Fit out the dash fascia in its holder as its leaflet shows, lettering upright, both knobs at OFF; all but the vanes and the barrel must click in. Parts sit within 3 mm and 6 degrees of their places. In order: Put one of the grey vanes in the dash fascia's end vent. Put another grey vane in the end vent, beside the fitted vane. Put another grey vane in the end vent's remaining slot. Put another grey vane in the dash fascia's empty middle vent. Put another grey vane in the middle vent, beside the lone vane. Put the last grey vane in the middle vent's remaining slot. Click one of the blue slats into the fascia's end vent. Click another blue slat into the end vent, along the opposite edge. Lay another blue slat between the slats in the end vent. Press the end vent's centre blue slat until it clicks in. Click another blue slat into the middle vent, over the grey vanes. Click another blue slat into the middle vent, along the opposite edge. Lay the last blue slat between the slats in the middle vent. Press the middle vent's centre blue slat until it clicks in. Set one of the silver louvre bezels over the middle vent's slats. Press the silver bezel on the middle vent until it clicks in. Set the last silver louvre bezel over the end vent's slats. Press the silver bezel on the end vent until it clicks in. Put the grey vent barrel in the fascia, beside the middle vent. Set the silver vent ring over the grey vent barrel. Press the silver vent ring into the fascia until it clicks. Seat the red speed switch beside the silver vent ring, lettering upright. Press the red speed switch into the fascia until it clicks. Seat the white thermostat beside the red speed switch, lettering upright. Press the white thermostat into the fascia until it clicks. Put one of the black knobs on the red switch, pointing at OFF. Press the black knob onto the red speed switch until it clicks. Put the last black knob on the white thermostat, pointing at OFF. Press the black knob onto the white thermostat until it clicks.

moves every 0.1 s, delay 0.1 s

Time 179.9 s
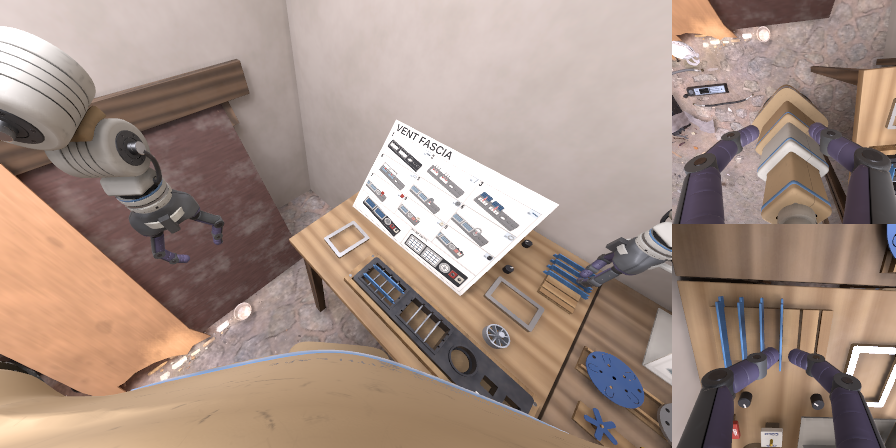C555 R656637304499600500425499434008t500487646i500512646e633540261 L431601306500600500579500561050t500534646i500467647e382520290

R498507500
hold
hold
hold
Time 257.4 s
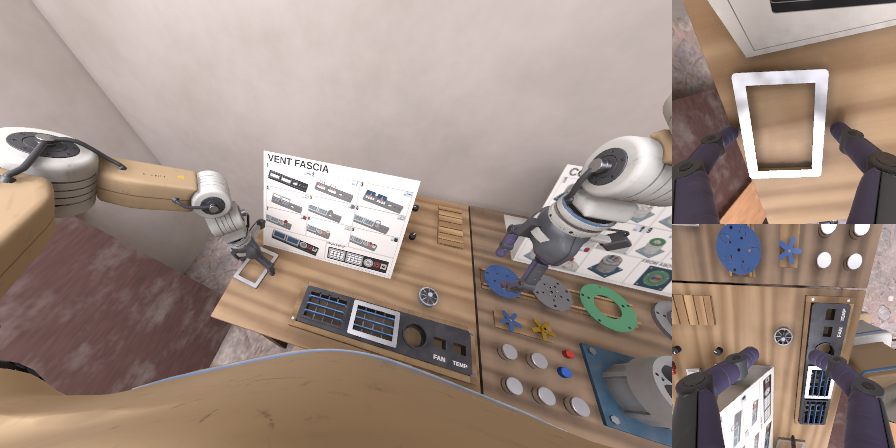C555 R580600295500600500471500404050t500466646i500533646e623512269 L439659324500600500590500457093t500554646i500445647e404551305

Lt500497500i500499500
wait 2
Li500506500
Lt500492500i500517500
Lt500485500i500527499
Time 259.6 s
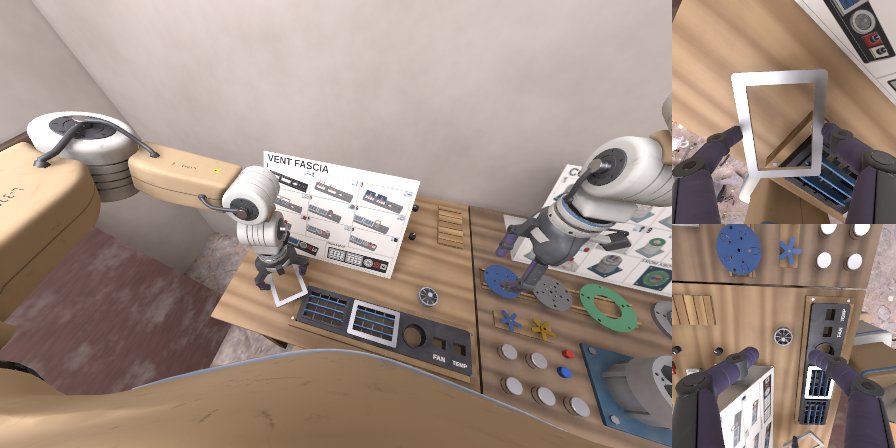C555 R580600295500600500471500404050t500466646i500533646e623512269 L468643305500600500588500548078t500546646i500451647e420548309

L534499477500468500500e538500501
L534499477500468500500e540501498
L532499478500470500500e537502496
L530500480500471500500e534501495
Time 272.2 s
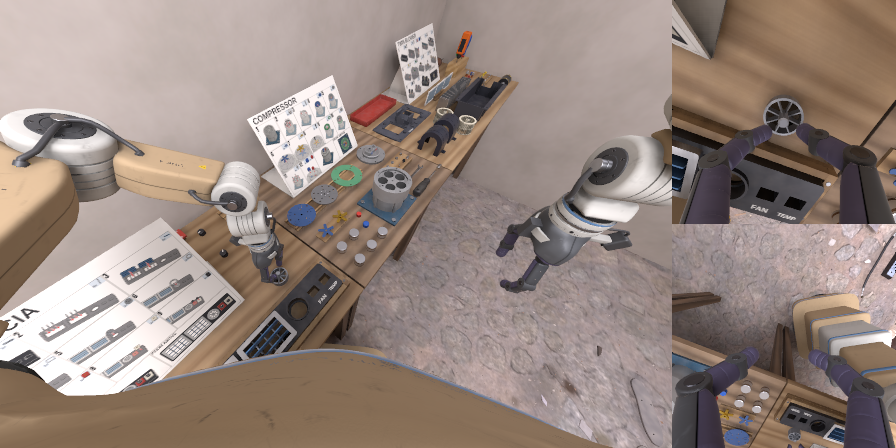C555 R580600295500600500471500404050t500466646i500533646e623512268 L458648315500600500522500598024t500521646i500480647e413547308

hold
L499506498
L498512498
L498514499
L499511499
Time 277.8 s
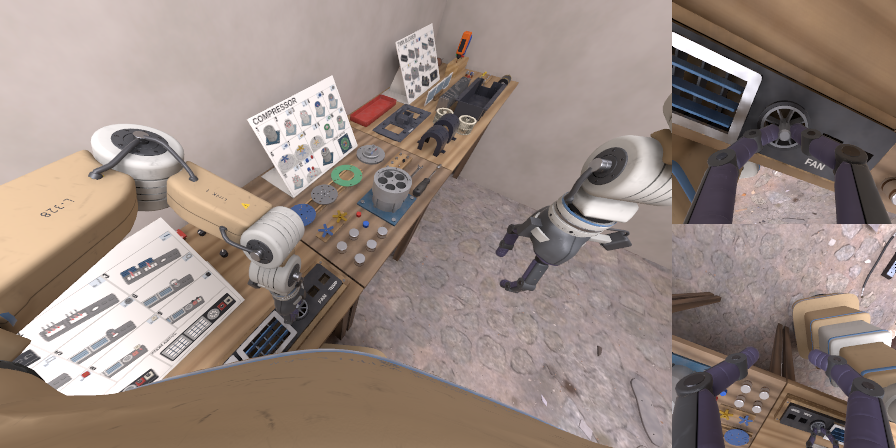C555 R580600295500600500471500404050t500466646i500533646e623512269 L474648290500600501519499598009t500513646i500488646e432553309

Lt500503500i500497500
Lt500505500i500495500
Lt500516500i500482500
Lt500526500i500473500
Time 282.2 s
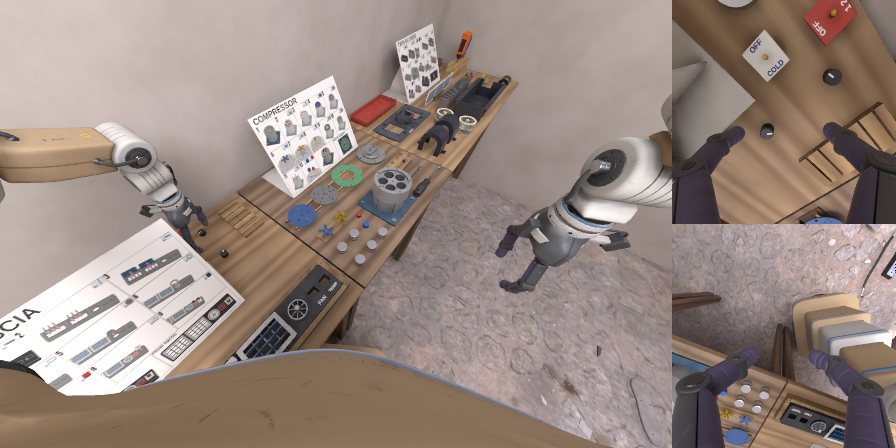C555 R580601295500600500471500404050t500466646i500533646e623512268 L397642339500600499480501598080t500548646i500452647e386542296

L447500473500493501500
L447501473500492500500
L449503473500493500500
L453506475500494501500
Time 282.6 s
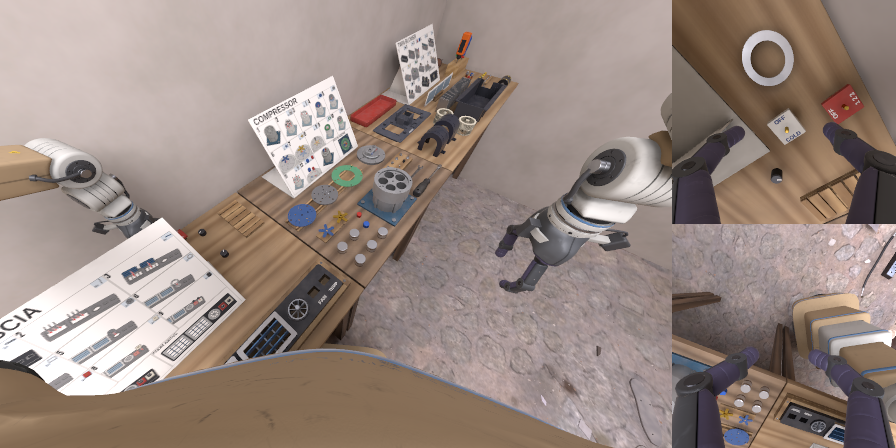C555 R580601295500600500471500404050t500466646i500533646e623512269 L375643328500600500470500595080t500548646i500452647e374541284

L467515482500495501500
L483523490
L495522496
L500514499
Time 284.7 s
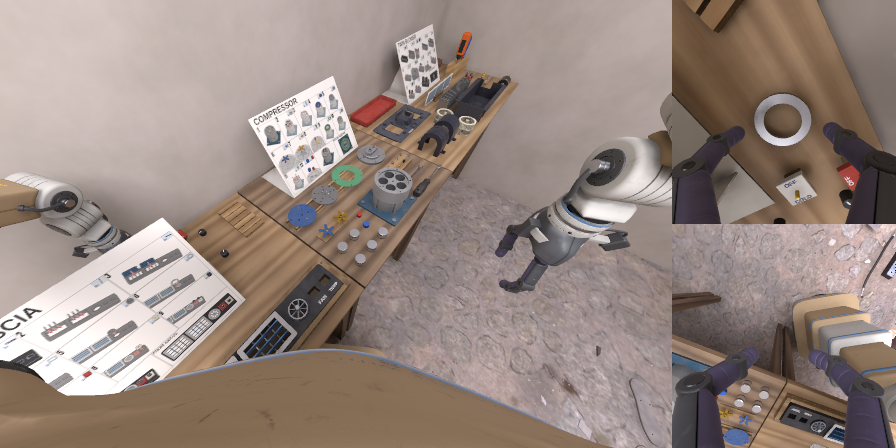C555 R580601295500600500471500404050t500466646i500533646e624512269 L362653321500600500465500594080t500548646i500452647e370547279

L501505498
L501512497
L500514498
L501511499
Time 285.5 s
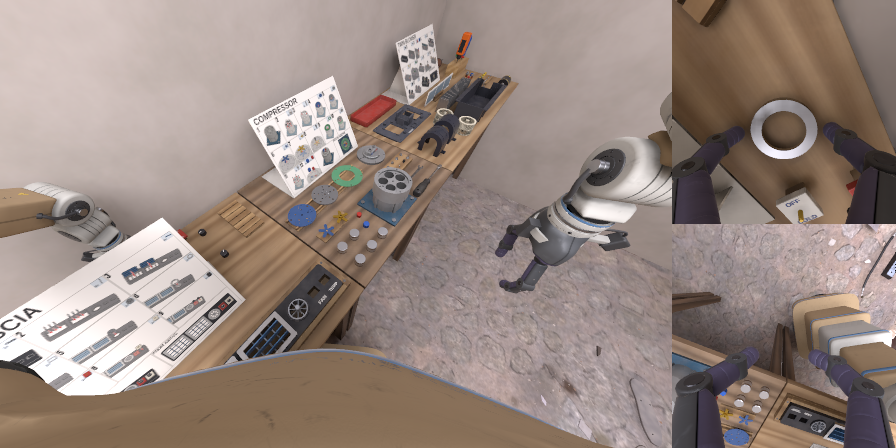C555 R580601295500600500471500404050t500466646i500533646e623512269 L362659321500600499465501594080t500548646i500451646e373551281

Lt500499500i500508500
Lt500492500i500518499
Lt500484499i500528497
Lt500482498i500527496
L501498498t500480497i500524495
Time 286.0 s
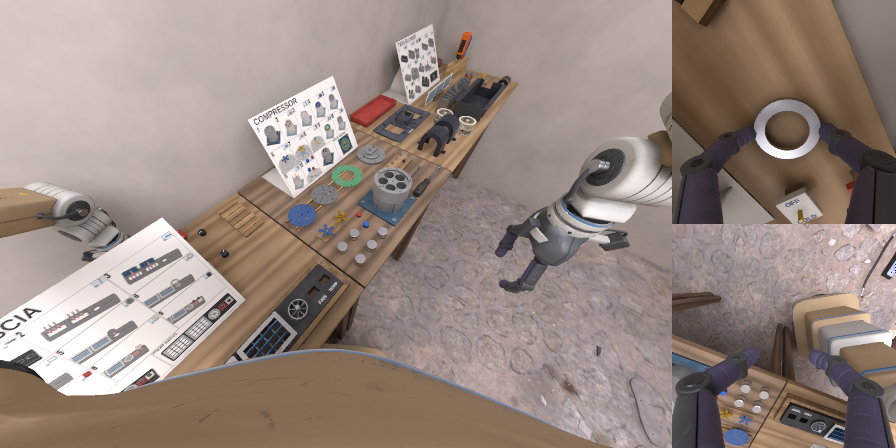C555 R580601295500600500471500404050t500466646i500533646e623512269 L362659321500600500465500594061t500543646i500465646e373551281

L501490498t500479497
L501480499i500524495
L504466501t500481497i500525494
L510457504500499500500
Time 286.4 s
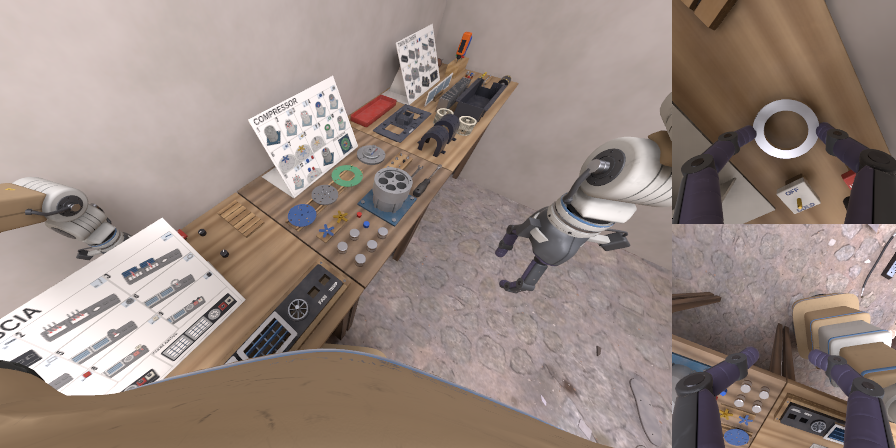C555 R580601295500600500471500404050t500466646i500533646e624512269 L362654320500600500465500594060t500540646i500464646e371549280

L526465512500498500500
L542478520
L552489526499498500500
L553494526499497499500
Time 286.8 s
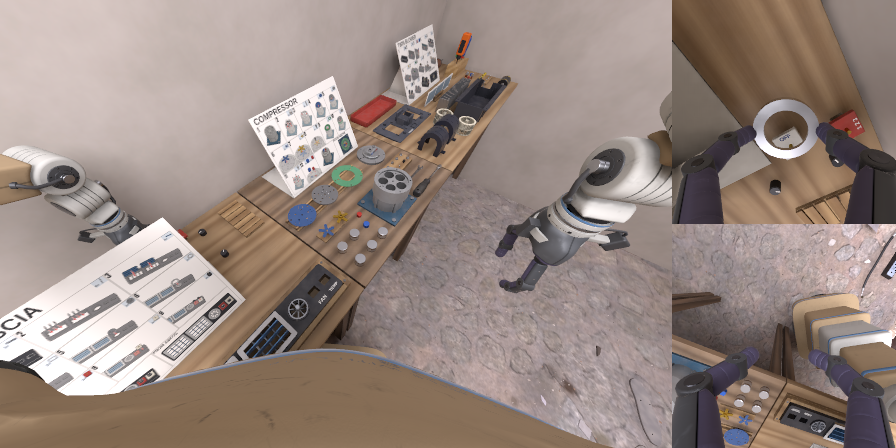C555 R580601295500600500471500404050t500466646i500533646e624512269 L374643327500600501463499593060t500541646i500464646e371542280

L555496526499497499500
L554496525500497500500
L555495523500497500500e535500529
L557496519500496500500e537501528
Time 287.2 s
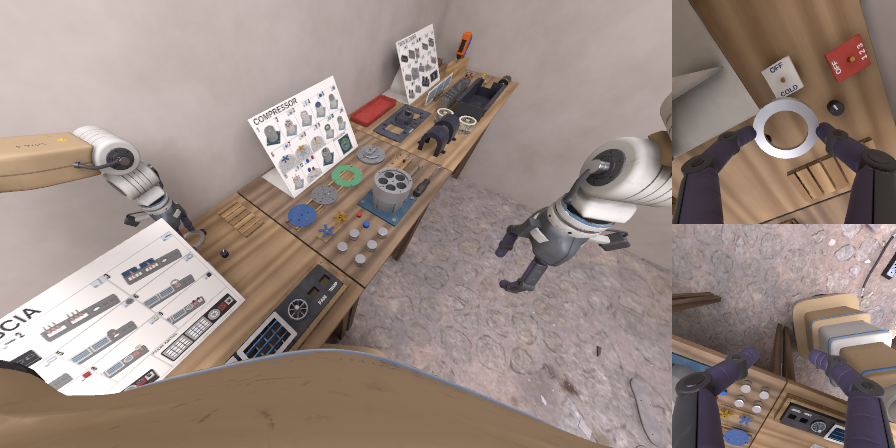C555 R580601295500600500471500404050t500466646i500533646e623512269 L397641338500600500459500591060t500541646i500464646e381543292

L557497510500495500500e533502521
L558498502501495499500
L560499496501494499500
L559498492500494500500
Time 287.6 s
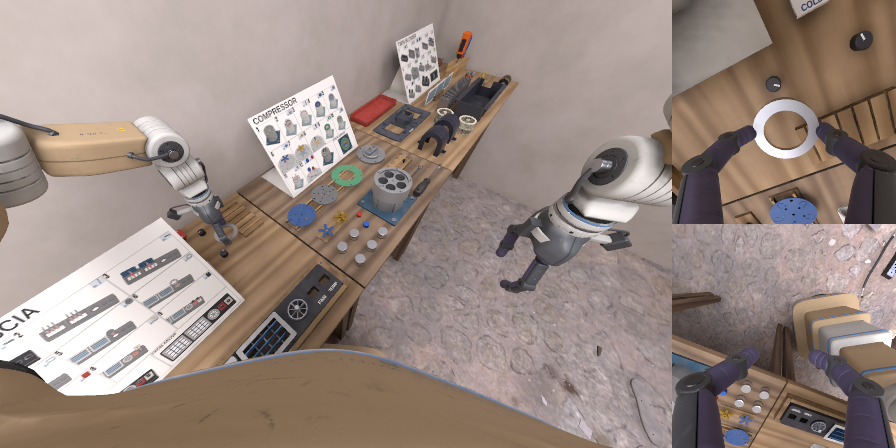C555 R580600295500600500471500404050t500466646i500533646e623512268 L420641342500600500453500588060t500541646i500464646e394543301

L554499482500493500500
L551500471500492500500
L544500461500491499500
L537500455499491499500
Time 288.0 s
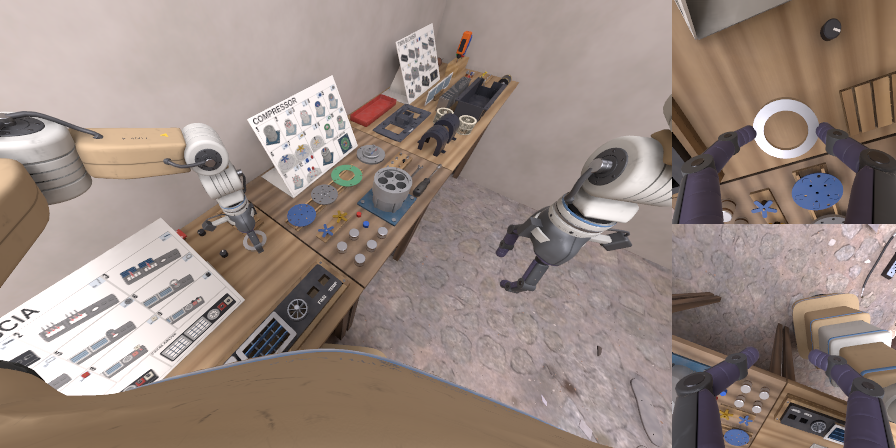C555 R580600295500600500471500404050t500466646i500533646e623512268 L442641333500600500444499583060t500541646i500464646e403546305

L535501451499491499500e514506504
L535501450499491500500e522500507
L535500452499491500500e529496509
L535501450499491499500e535498508
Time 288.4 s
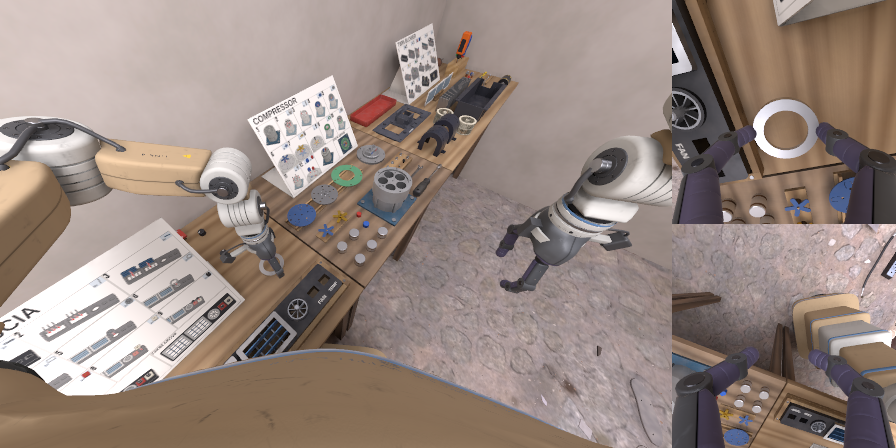C555 R580600295500600500471500404050t500466646i500533646e623512269 L457641314500600500434500575060t500541646i500464646e409548307

L533501451499491500500e538504506
L531501456499492500500e540500505
L525505464499494499500e536502502
L519508472500495499500e528508499
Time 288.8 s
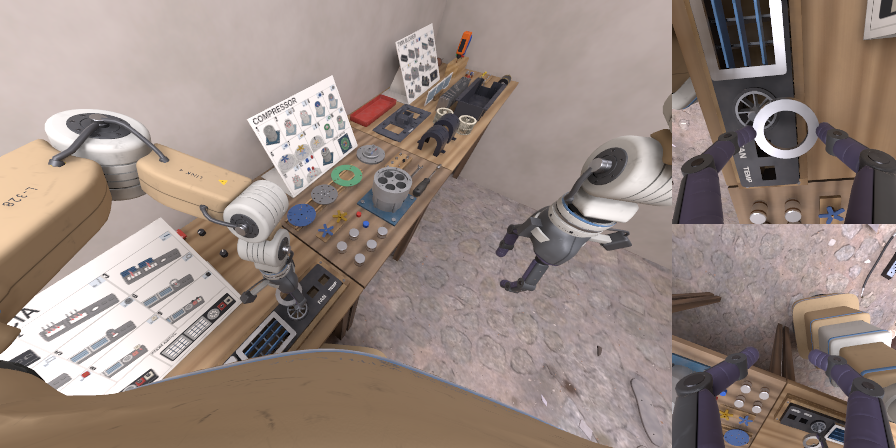C555 R580600295500600500471500404050t500466646i500533646e623512269 L471642295500600500425500567060t500541646i500464646e424548310

L510510483
L503510494499499500500
L499507499
L498502499500500500500
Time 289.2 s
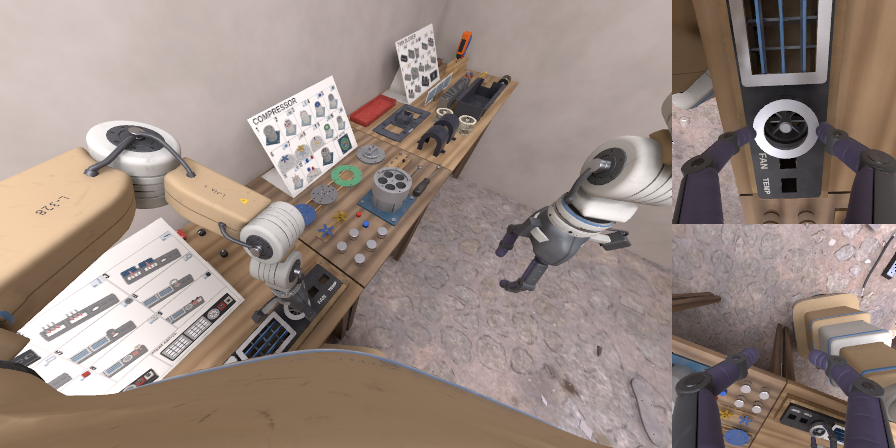C555 R580600295500600500471500404050t500466646i500533646e623512269 L475647290500600499423501564060t500541646i500464646e432552309

hold
hold
hold
hold
L498499500
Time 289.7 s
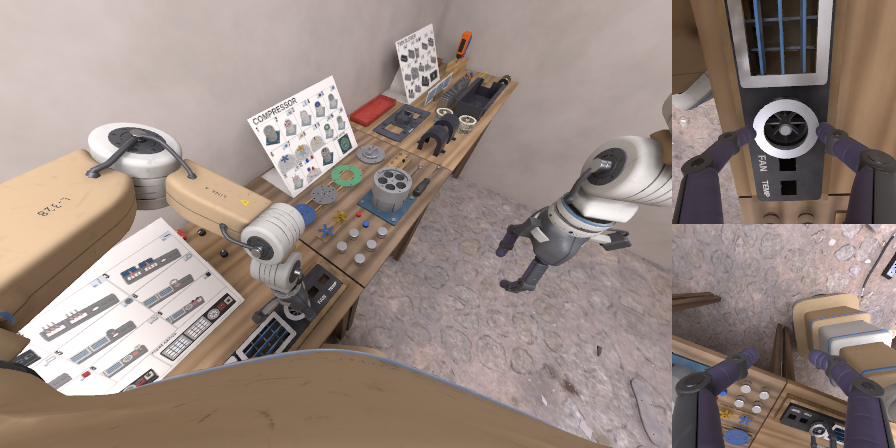C555 R580600295500600500471500404050t500466646i500533646e623512269 L475647290500600499423501564060t500541646i500464646e432552309

L497500499
hold
hold
hold
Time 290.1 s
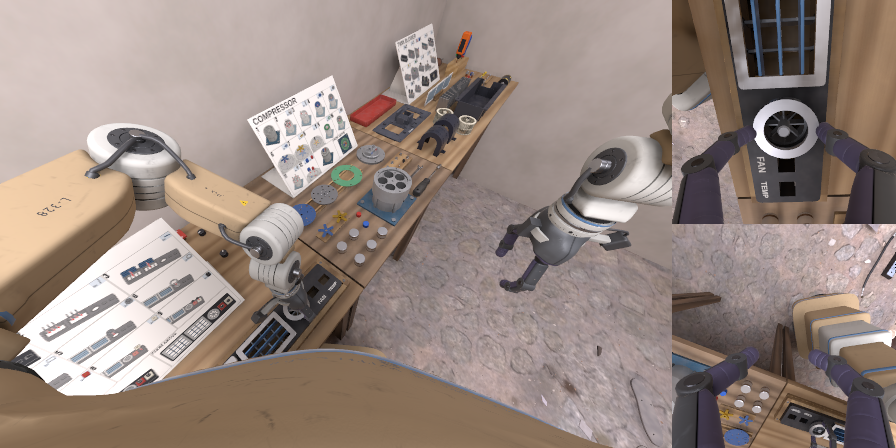C555 R580600295500600500471500404050t500466646i500533646e623512269 L474648290500600499423501564060t500541646i500464646e432553309

L500499498
L500500497
L500501498500500501500
L499502499
L499502499
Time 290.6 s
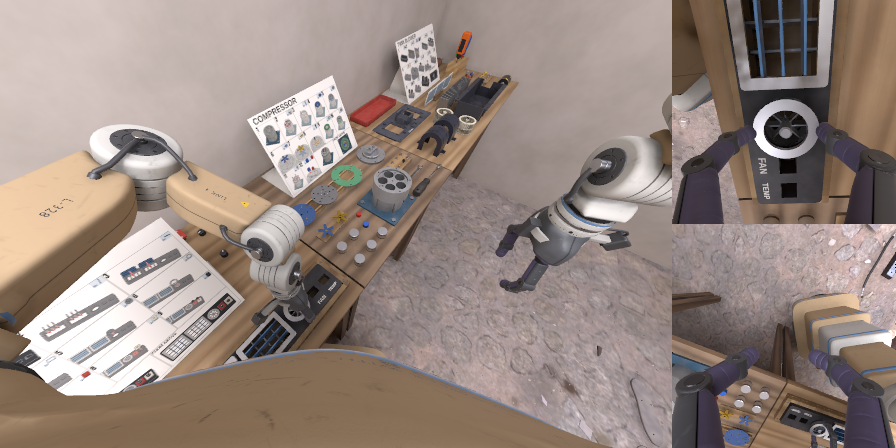C555 R580600295500600500471500404050t500466646i500533646e623512269 L475648289500600499423500564060t500541646i500464646e432553309

L499502499
hold
hold
hold
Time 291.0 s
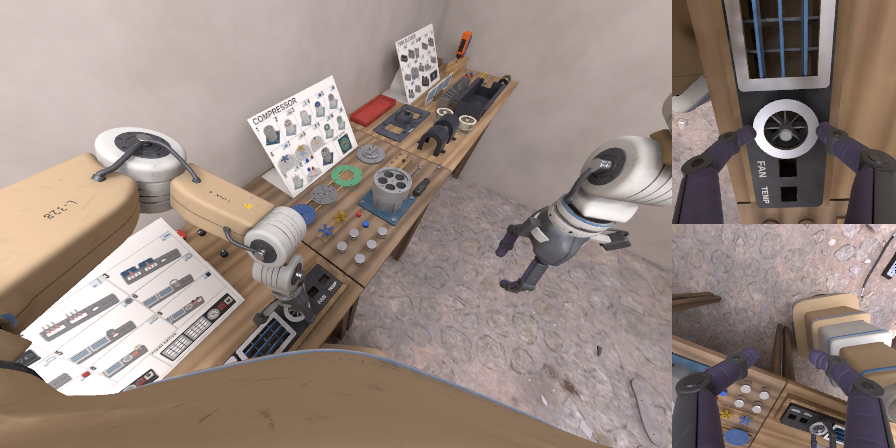C555 R580600295500600500471500404050t500466646i500533646e623512269 L475649289499600499423500564060t500541646i500464646e433554309

Lt500491499i500514498
Lt500499500i500501500
Lt500502500i500498500
Lt500504500i500496500
Lt500508500i500490500
Lt500508500i500490500
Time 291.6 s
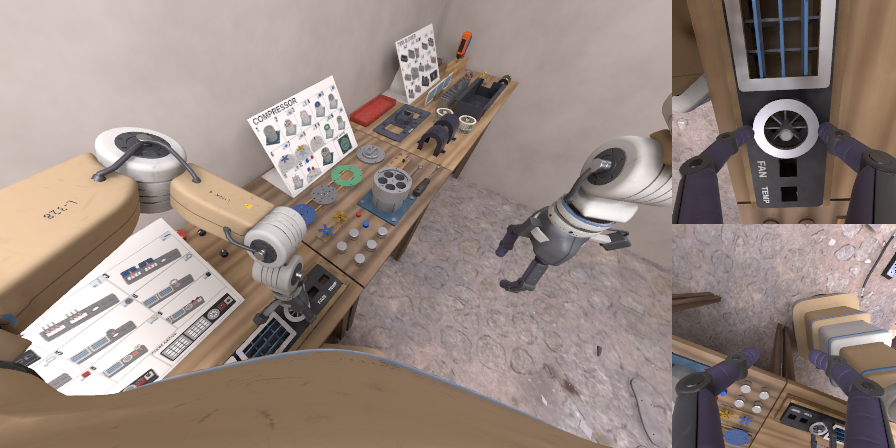C555 R580600295500600500471500404050t500466646i500533646e623512269 L475649289499600499423500564065t500543646i500462647e433554309

Lt500502500i500493500
Li500498500
L498497499
L498493499
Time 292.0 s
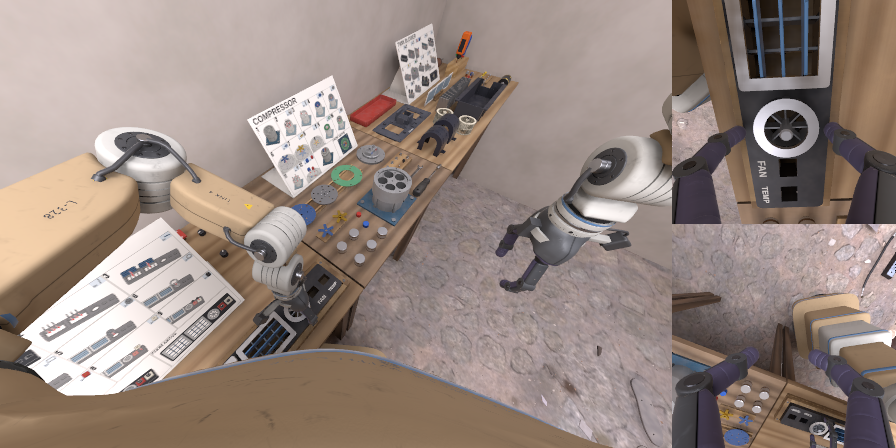C555 R580600295500600500471500404050t500466646i500533646e623512269 L475649289499600499423500564079t500549646i500453647e433554309

L499490499
L499491499
L499494499
hold
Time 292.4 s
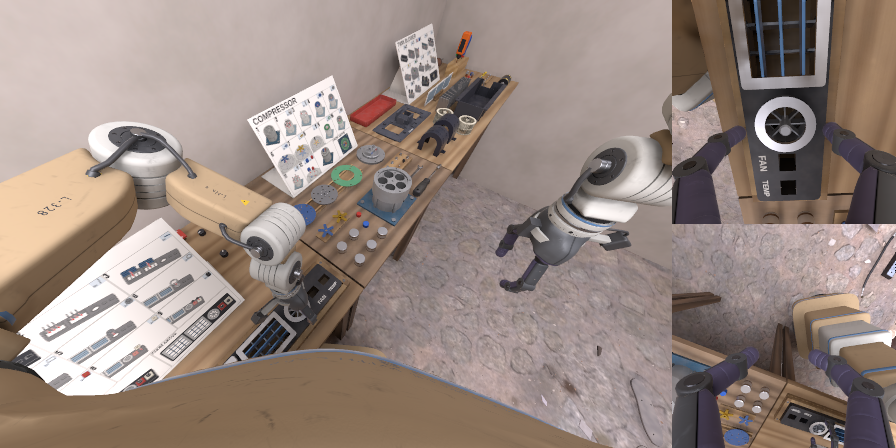C555 R580600295500600500471500404050t500466646i500533646e623512269 L474646289500600499423500564079t500548646i500453647e433552309

hold
hold
Lt500488500i500512500
hold
Lt500490500i500512500
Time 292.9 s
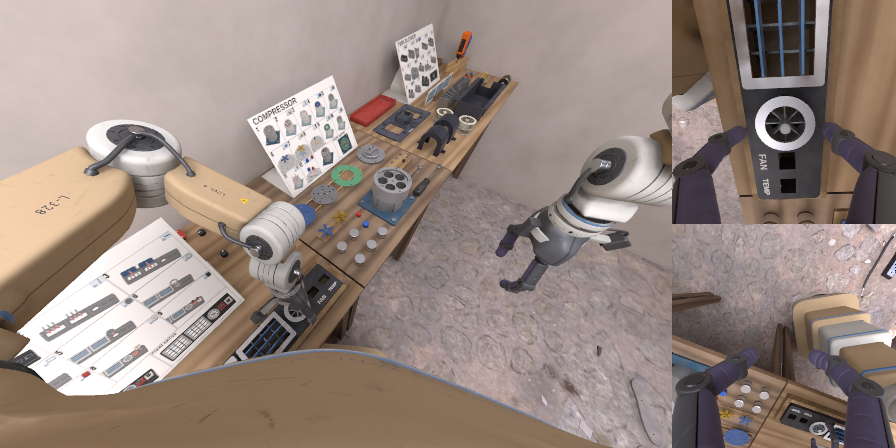C555 R580600295500600500471500404050t500466646i500533646e623512269 L474646289499600499423500564073t500545646i500455647e433552309

Lt500497500i500503500
Lt500495499i500508499
Lt500495500i500505500
Lt500495500i500505500
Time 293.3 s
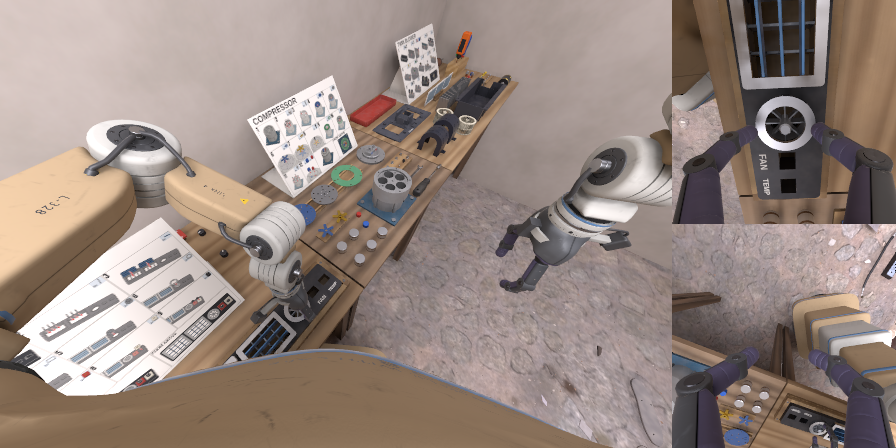C555 R580600295500600500471500404050t500466646i500533646e623512269 L474646289499600499423500564052t500535646i500466647e433552309

Lt500496499i500506499
Lt500489498i500516496
Lt500499500i500500501
L499500499i500495501
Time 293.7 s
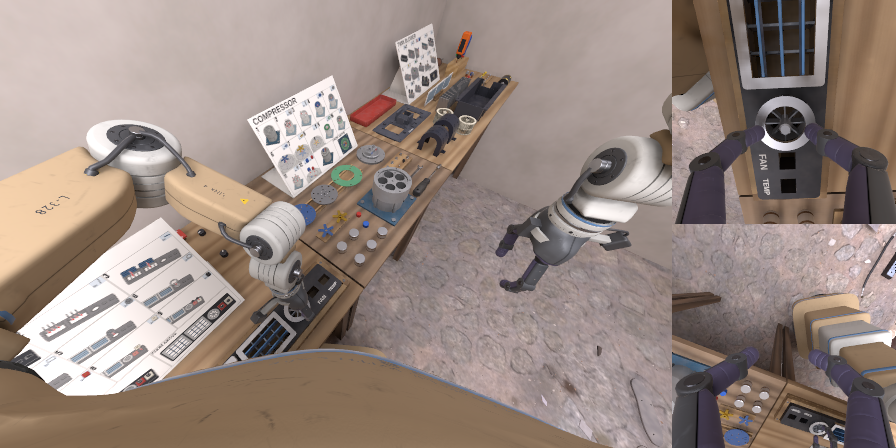C555 R580600295500600500471500404050t500466646i500533646e623512269 L474646289499600499423500564035t500527645i500476645e433552309

L498504500501499499500t500505501
L498507500
L498508499501500500500i500499500
L498507499
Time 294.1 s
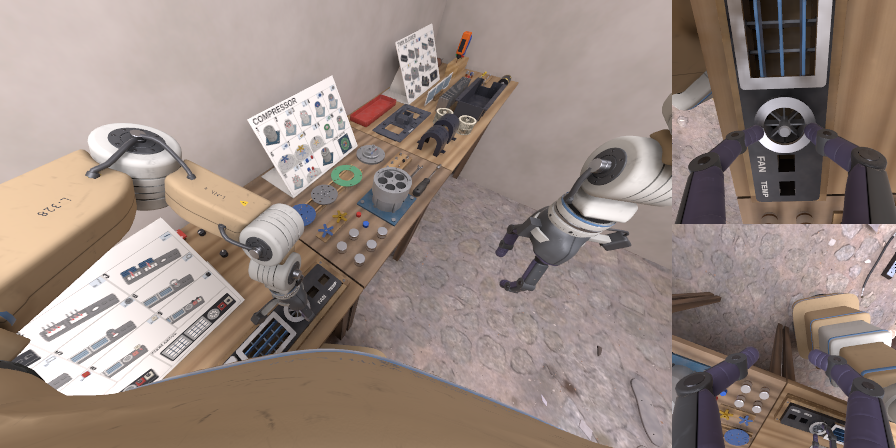C555 R580600295500600500471500404050t500466646i500533646e623512269 L474647290500600500422500563041t500529646i500472646e432553309

hold
L498503500t500498500i500502501
L498496500t500495499i500507499
L498491500t500491499i500513498
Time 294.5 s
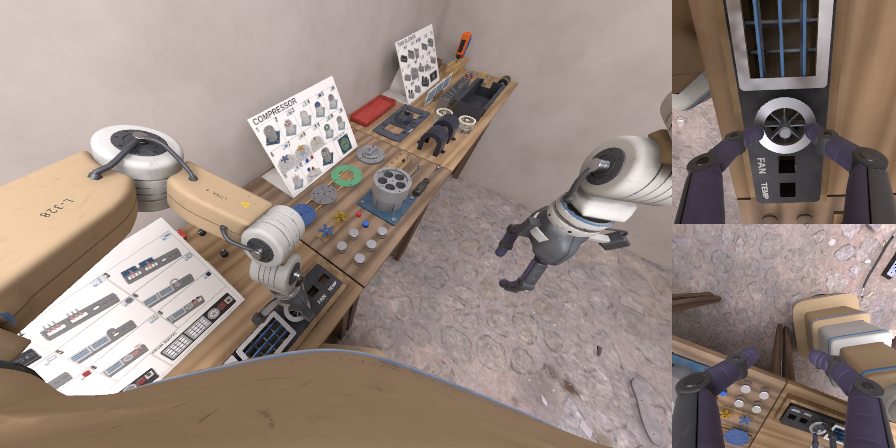C555 R580601295500600500471500404050t500466646i500533646e622512269 L474648290500600500423500563041t500529645i500472645e432553310

L499488499t500502501i500498501
L499490498
L499494498
hold
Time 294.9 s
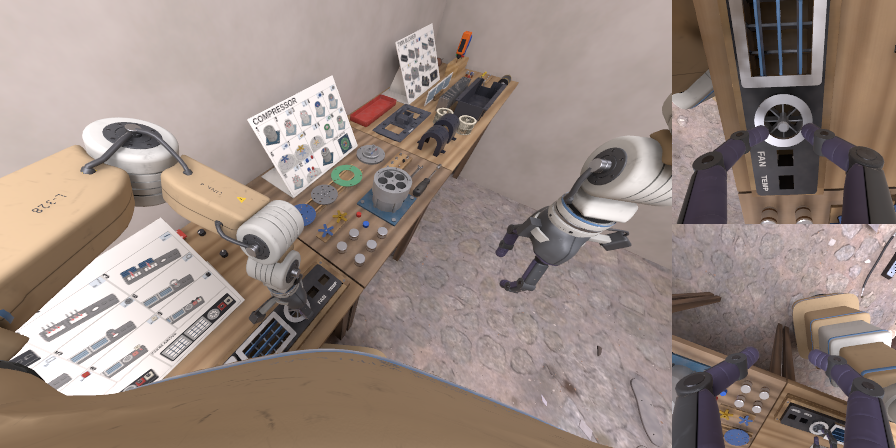C555 R580600295500600500471500404050t500466646i500533646e623512269 L474644290500600500423500563036t500528646i500475646e432551310

hold
L494495504500497500500t500502500i500497500
L487491510500493500500t500507500i500492500
L476493520499487500500
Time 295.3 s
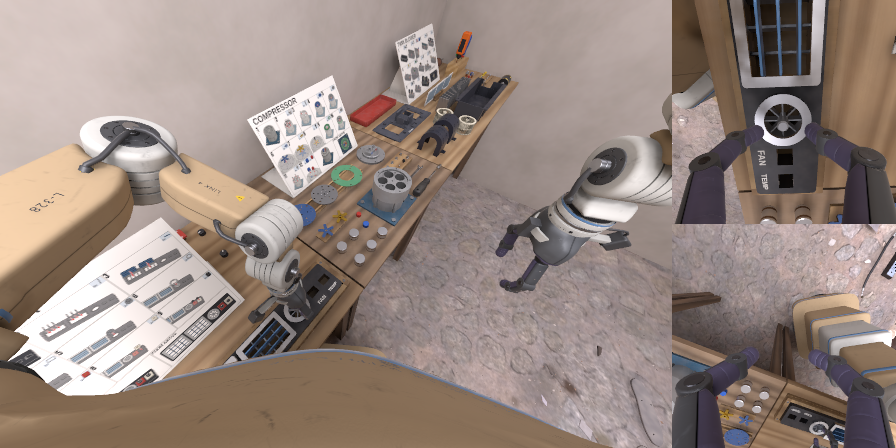C555 R580600295500600500471500404050t500466646i500533646e623512269 L473643290500600500422499562042t500530646i500471647e431550310

L466498530499482499500
L459500537500478500500
L457501539501476500500
L457501539501476500500
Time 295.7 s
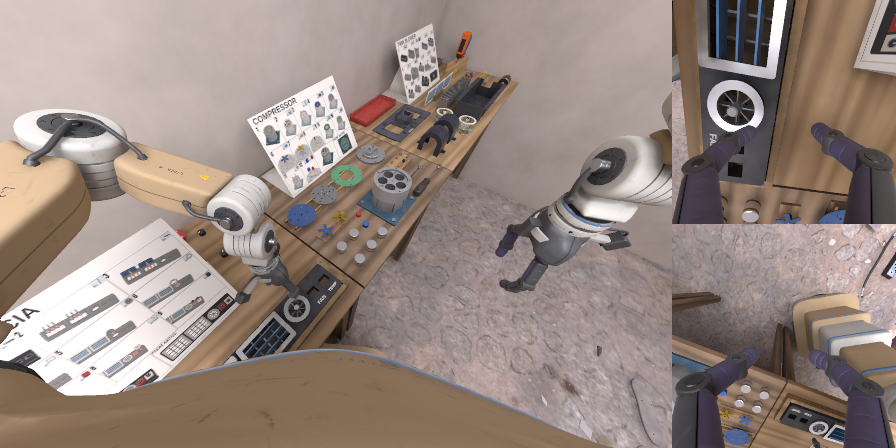C555 R580600295500600500471500404050t500466646i500533646e623512269 L461642302500600499409500542055t500536646i500464646e415547309

L455501541500475500500
L456500540500475500500
L456501540501475500500e480495492
L456501540501475500500
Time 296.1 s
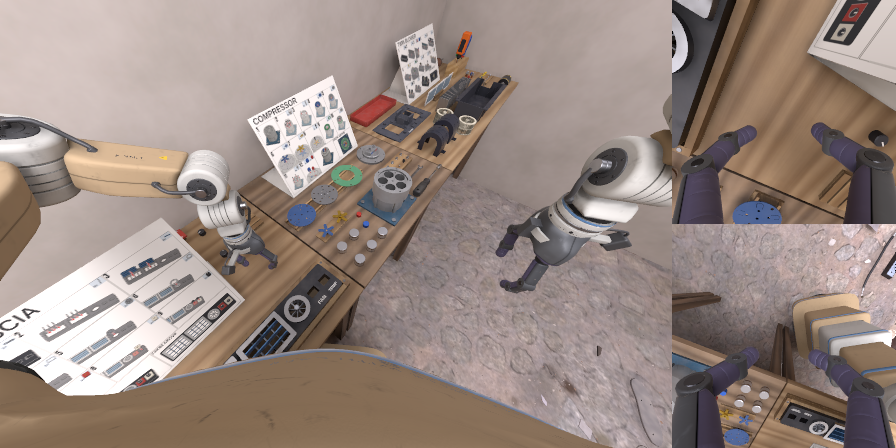C555 R580600295500600500471500404050t500466646i500533646e623512269 L444643319500600499400500508055t500536646i500464646e400546304

L456500540501475501500
L456500540500475501500
L455500539501476500500
L454499532501477500500
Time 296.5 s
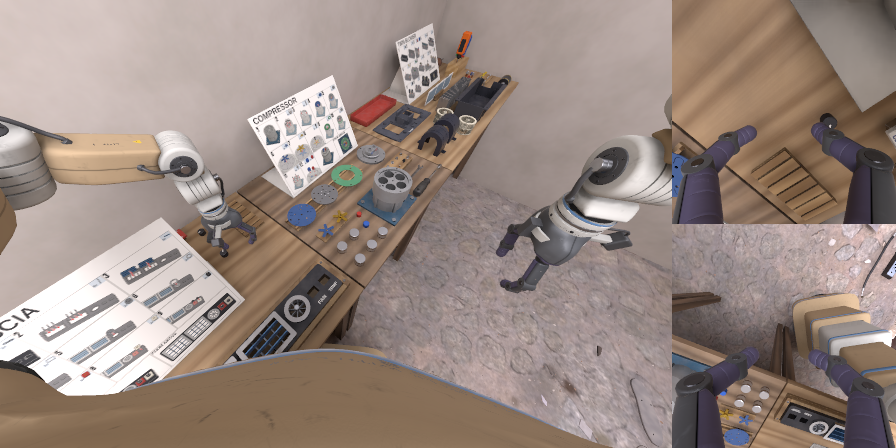C555 R580600295500600500471500404050t500466646i500533646e623511268 L425644336500600499404500472055t500536646i500464646e395545302

L450496523501477501500
L445493510501477501500
L443491498501479501500
L442491493501481501500
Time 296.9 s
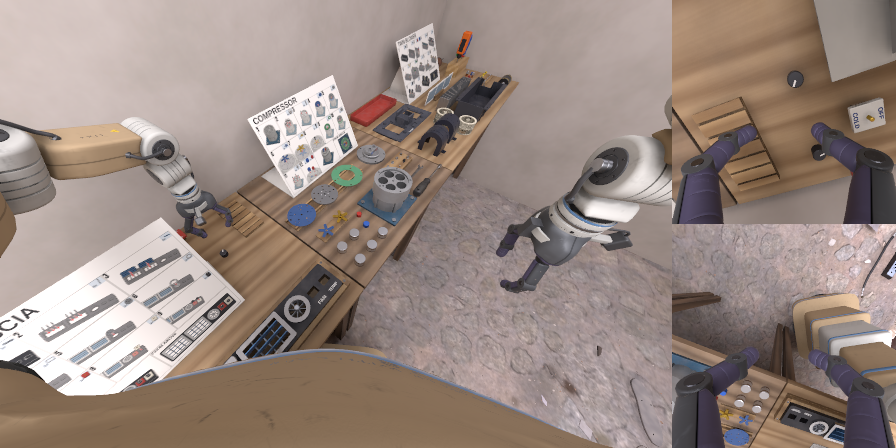C555 R580600295500600500471500404050t500466646i500533646e623511268 L404643346501600499419500442055t500536646i500464646e393546300

L442492493501482502500
L447498498503485504500
L454504502506488507500
L468512506507494509500
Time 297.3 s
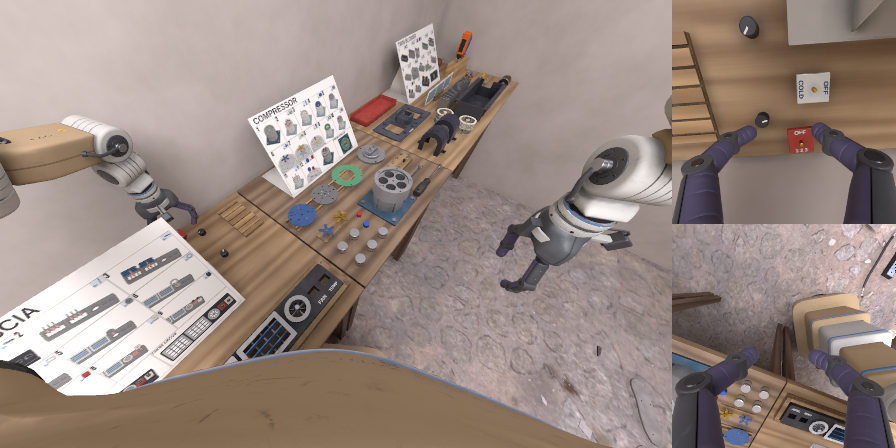C555 R580600295500600500471500404050t500466646i500533646e624511269 L381641345498600501436500423055t500536646i500464646e386546296

L480518507506498509500
L492518505504500506500
L498514503
hold
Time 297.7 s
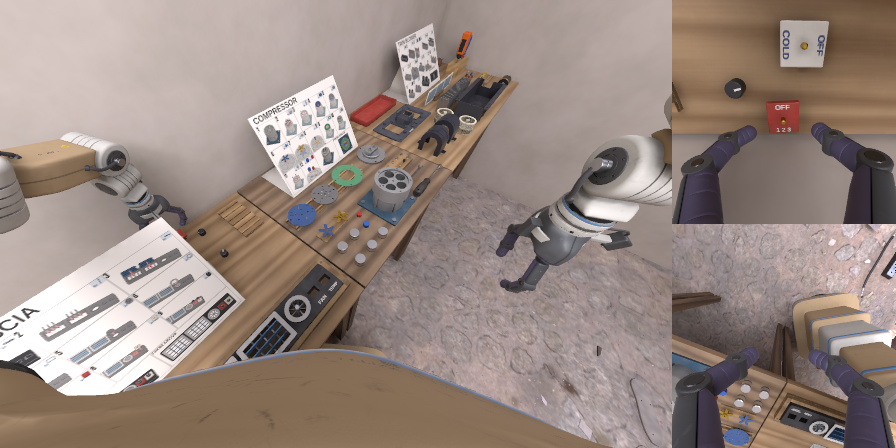C555 R580600295500600500471500404050t500466646i500533646e623511268 L371647348488599508441500419055t500536646i500464646e387551295

L501501499
hold
hold
hold
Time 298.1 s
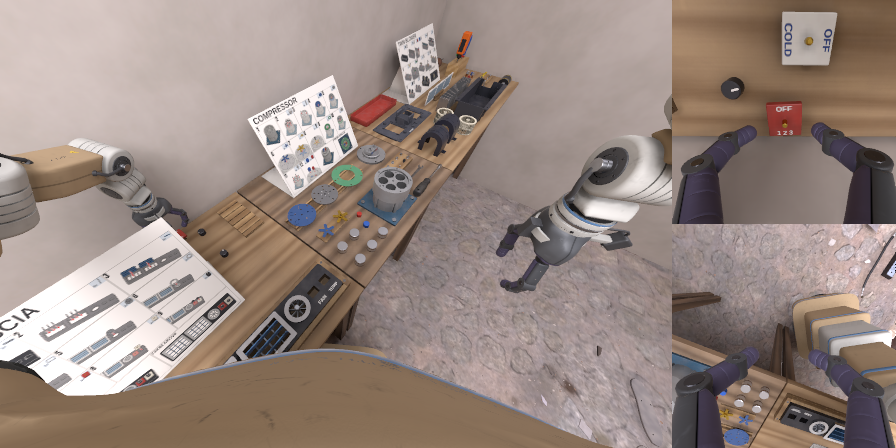C555 R580600295500600500471500404050t500466646i500533646e623511268 L370649349487599509441500420055t500536646i500464646e387552295

hold
L502498498
L503497498
hold
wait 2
